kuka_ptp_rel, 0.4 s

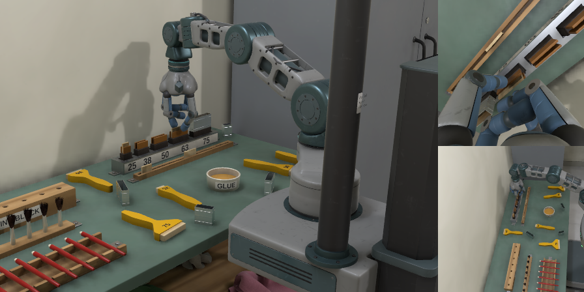R joints 55 -47 60 40 2 79 -11, 686 -220 85, 2 -1 -100, 100 1 2, 18, tips 0 -22 157, -15 0 128, 0 16 157, 23 0 97. Torso joints 569. Base. Camera -534 1012 615, 62 -72 -33, -75 -66 2

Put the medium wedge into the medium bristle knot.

PTP_REL {A1 -0.06, A2 -0.82, A3 -2.16, A4 0.96, A5 3.13, A6 1.12, A7 -2.21}
GRIP(17.0)
